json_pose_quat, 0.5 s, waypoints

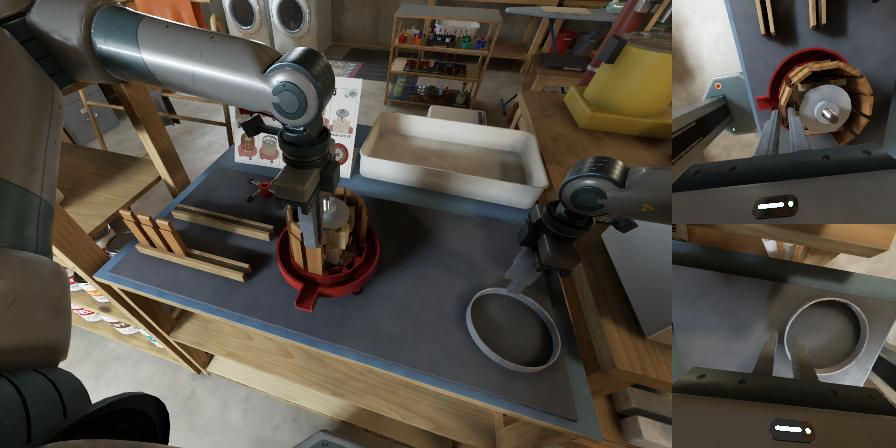R 559 -246 60, 1 0 -100, -100 1 -1, 24. L 448 159 195, 0 -1 -100, 100 -1 0, 16. Base. Head 17 46. Camera 133 23 583, 66 20 -72, 29 -96 0
{"right": {"position": [0.559, -0.246, 0.060], "rotation": [0.003, -0.705, 0.709, -0.002], "gripper": 0.024}, "left": {"position": [0.448, 0.159, 0.195], "rotation": [0.000, 0.711, 0.704, -0.004], "gripper": 0.016}, "base": [0.000, 0.000, 0.000], "head": [0.290, 0.802]}

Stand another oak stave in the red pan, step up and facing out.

{"left": {"position": [0.447, 0.189, 0.237]}}
